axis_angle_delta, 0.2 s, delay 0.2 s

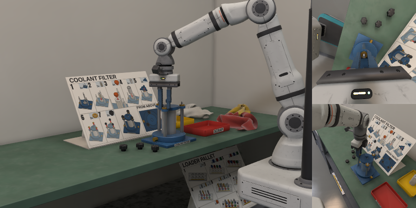R 473 233 157, 0 0 -100, 87 50 0, 20. Camera -603 1277 401, 72 -67 -16, -68 -73 -1

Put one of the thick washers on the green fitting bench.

position: 0.0 0.1 2.8; rotation: 0.00 0.01 1.00 0.3; gripper: 1.5
